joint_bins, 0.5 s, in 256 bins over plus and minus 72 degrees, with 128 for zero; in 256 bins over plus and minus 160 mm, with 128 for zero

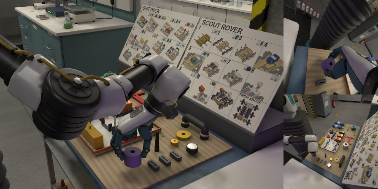R joints -2 59 89 92 -106 -116, 270 -467 51, 0 0 -100, -49 87 0, 41, tips 15 17 124, 24 73 125, 7 73 125, -10 41 57, -21 40 52. Torso joints 445. Base. Camera -321 -795 535, 81 41 -42, 45 -89 0

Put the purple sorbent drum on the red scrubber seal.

123 144 152 150 154 169 68 128 131 127 128 127 128 128 128 128 128 129 127 128 129 127 128 128 128 128
